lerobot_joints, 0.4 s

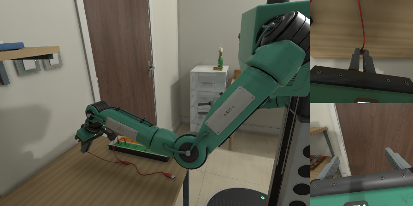R joints -44 -4 22 113 -53 31 -126, 330 -349 22, 99 9 -7, 9 -99 11, 110. L joints 37 16 -19 73 18 -76 -2, 777 278 70, 49 -1 -87, 22 97 12, 9. Torso joints 716. Base. Camera 277 839 517, 28 -89 -35, -96 -27 -6
{"right_j1.pos": -43.7, "right_j2.pos": -4.4, "right_j3.pos": 22.2, "right_j4.pos": 113.5, "right_j5.pos": -52.8, "right_j6.pos": 31.4, "right_j7.pos": -126.2, "right_grip.pos": 100, "left_j1.pos": 36.9, "left_j2.pos": 15.6, "left_j3.pos": -18.5, "left_j4.pos": 72.9, "left_j5.pos": 18.2, "left_j6.pos": -75.7, "left_j7.pos": -2.0, "left_grip.pos": 8, "t1.pos": 715.7, "forward.pos": 0.0, "left.pos": 0.0, "turn_left.pos": 0.0}

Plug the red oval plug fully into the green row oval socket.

{"right_j1.pos": -43.7, "right_j2.pos": -4.4, "right_j3.pos": 22.1, "right_j4.pos": 113.5, "right_j5.pos": -52.9, "right_j6.pos": 31.3, "right_j7.pos": -126.2, "right_grip.pos": 100, "left_j1.pos": 33.3, "left_j2.pos": 25.8, "left_j3.pos": -27.9, "left_j4.pos": 90.4, "left_j5.pos": 23.7, "left_j6.pos": -74.6, "left_j7.pos": -27.8, "left_grip.pos": 0, "t1.pos": 715.7, "forward.pos": 0.0, "left.pos": 0.1, "turn_left.pos": 0.0}
